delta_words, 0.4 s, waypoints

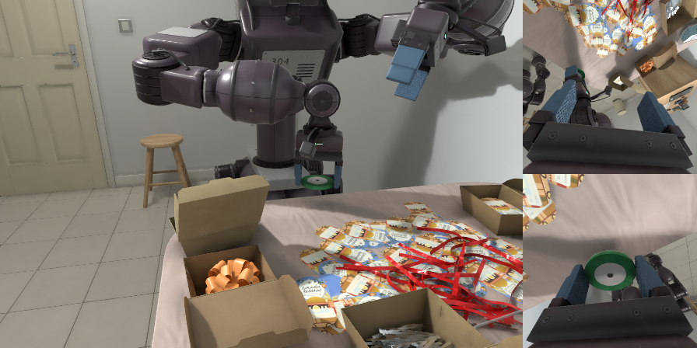R 118 274 689, 0 100 0, -98 0 19, 71. L 236 63 580, -38 91 -18, -46 -36 -81, 94. Camera 332, -1 35 94, 100 2 0

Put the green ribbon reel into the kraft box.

R left 127 up 19 near 68 ccw 17 close 5 L down 1 tipaway 0
